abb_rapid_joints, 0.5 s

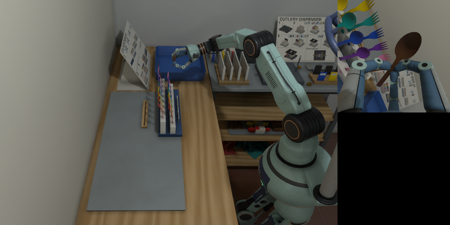R joints 64 50 69 85 72 -69, 502 -512 1122, 93 21 -31, 37 -69 62, 7, tips 0 -15 132, 9 5 131, -9 6 131. Torso joints 303. Base. Camera 523 910 1973, -1 -76 -65, -100 -1 2
MoveAbsJ [63.7,49.7,69.4,85.2,72.2,-68.9], vmax, fine, tool0;
g_MoveTo 7.3;
Set_thumb [0.0,-14.7,132.4];
Set_index [8.7,4.7,131.1];
Set_middle [-8.8,5.5,131.0];
Set_torso [302.8];
Set_base [0.0,0.0,0.0];

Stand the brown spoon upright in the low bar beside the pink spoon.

MoveAbsJ [64.3,62.9,65.0,100.0,72.2,-44.3], vmax, fine, tool0;
g_MoveTo 0.0;
Set_thumb [0.0,-9.3,129.3];
Set_index [8.6,0.3,129.6];
Set_middle [-7.7,1.2,129.7];
Set_base [0.0,-0.1,0.0];
